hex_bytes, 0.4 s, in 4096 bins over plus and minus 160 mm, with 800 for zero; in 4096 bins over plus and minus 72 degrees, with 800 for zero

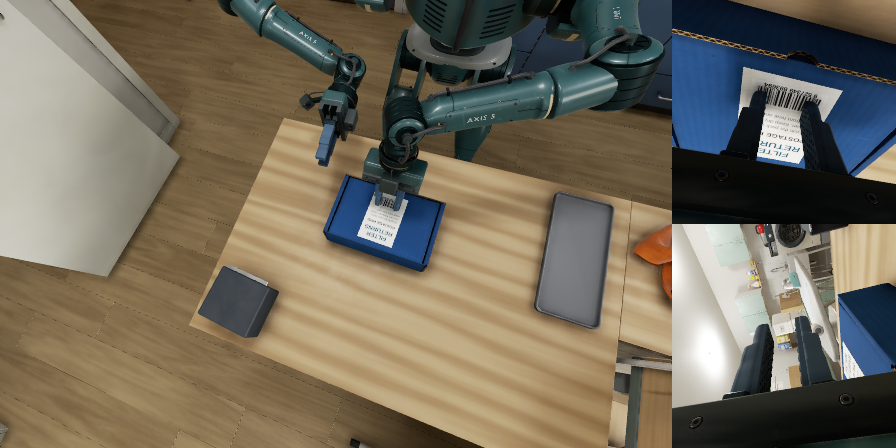R -89 570 337, -28 6 -96, 2 100 5, 20. L 42 638 260, -10 96 -26, 94 0 -35, 30. Base. Camera 1583, -10 94 32, 99 11 0

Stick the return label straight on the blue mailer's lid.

800800800800800800D1173A8C14B8800800800BA1800800800
